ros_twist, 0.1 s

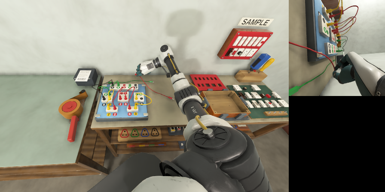R 588 -418 76, 63 22 -74, -11 98 19, 0, tips 15 39 123, 16 57 124, 6 44 68, -10 41 60, -21 40 55. Base. Head -38 46. Camera 97 -54 578, 48 -42 -77, -61 -79 5

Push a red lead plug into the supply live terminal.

twist: {linear: {x: -0.146, y: 0.024, z: -0.038}, angular: {x: 0.33, y: 0.75, z: -0.43}}
gripper: {position: 0.000}
thumb: {thumb_x: 0.000, thumb_y: 0.000, thumb_z: 0.000}
index: {index_x: 0.000, index_y: -0.011, index_z: 0.003}
middle: {middle_x: 0.000, middle_y: 0.000, middle_z: 0.000}
ring: {ring_x: 0.000, ring_y: 0.000, ring_z: 0.000}
little: {little_x: 0.000, little_y: 0.000, little_z: 0.000}
cmd_vel: {linear: {x: 0.000, y: 0.000}, angular: {z: 0.00}}
head: {pan: 0.00, tilt: 0.00}
